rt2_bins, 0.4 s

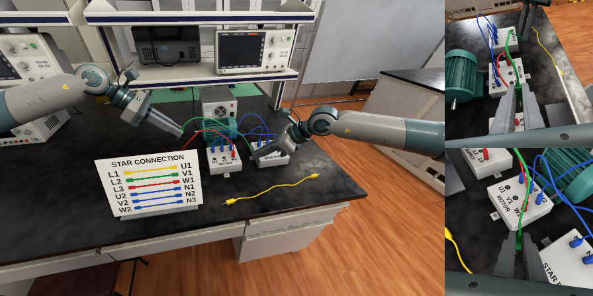R 632 -67 109, 23 60 -77, 93 -36 -1, 12. L 588 217 225, 18 -71 -68, -97 -26 1, 12. Base. Camera 139 11 546, 76 9 -65, 12 -99 0

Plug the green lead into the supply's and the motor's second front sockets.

0 132 179 135 173 109 103 255 130 169 82 84 117 127 255 128 128 128
